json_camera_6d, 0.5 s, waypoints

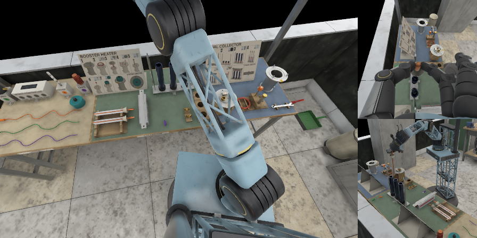R -48 -516 698, 75 26 61, 11 86 -49, 7, tips 0 -15 175, 30 98 175, 0 15 177, -30 98 176. Camera 1687, 0 -47 -88
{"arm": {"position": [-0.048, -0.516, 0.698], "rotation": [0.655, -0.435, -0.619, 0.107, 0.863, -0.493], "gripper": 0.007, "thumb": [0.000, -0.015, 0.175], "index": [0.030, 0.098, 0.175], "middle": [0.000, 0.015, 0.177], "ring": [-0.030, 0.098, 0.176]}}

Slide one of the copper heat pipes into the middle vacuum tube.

{"arm": {"position": [-0.047, -0.423, 0.873], "rotation": [0.686, -0.421, -0.593, 0.109, 0.866, -0.489], "gripper": 0.000, "thumb": [0.000, 0.002, 0.167], "index": [0.030, 0.098, 0.175], "middle": [0.000, -0.012, 0.163], "ring": [-0.030, 0.098, 0.176]}}
